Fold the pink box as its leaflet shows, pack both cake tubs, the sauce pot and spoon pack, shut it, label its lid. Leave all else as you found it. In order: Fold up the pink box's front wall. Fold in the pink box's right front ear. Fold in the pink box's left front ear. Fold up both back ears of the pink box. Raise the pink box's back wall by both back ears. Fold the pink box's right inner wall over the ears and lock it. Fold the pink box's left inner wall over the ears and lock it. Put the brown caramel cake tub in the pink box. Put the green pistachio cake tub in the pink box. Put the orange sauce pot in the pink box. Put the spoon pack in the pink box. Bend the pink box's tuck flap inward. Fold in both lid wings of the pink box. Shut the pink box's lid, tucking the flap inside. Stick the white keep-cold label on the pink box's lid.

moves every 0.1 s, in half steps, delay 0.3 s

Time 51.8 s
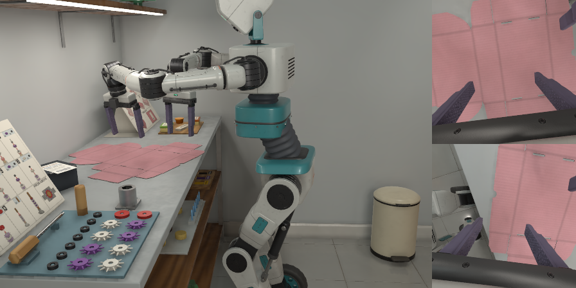C515 R463604675498600501413498550090e484534747 L410603676511598518587500451128e449545605

R501596498 L501600498
R500596500500498500500 L499598497
R500582500 L500580500
R500566500500500500488e502530494 L500562500
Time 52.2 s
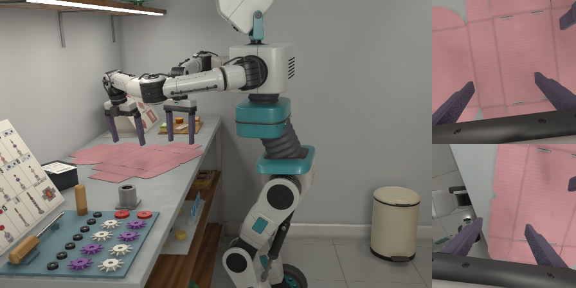C515 R463615675498600501413498550090e484539747 L410614676511598518587499451128e450549605

R497540501e501516496 L500536500
R494522504500500500485e501506503 L501524498
L501524498500500500500
R497522503
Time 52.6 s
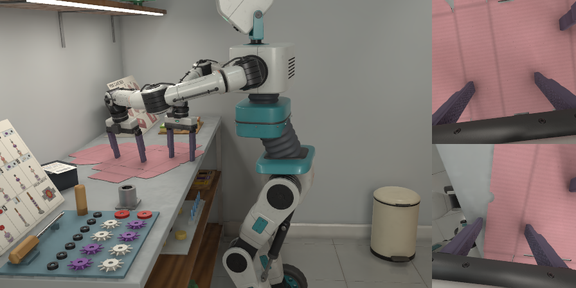C515 R463629675498600501413497550090e484548745 L410628676510598519587500450128e451557606

hold
hold
R494518504494500489500
R494510504487500478507
R493506506482500469500
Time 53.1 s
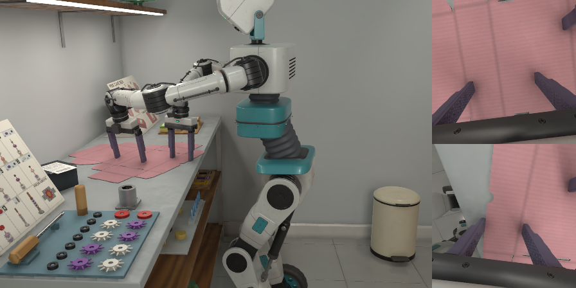C515 R462629675497600501413497549078e484548745 L410628676510598518587500450128e451557606

R492506505481500467500
R489506506482500469500
R488506508482500469500
R486504509482500469500
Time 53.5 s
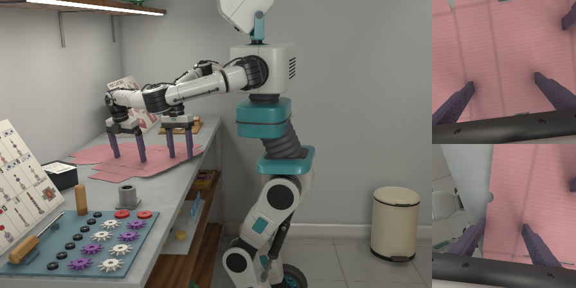C515 R462628675509599494414511549077e485550747 L410628676510598518587500450128e451557606

R483506511484500470510
R488508508
R493514506502502505500
R499512504509502516500
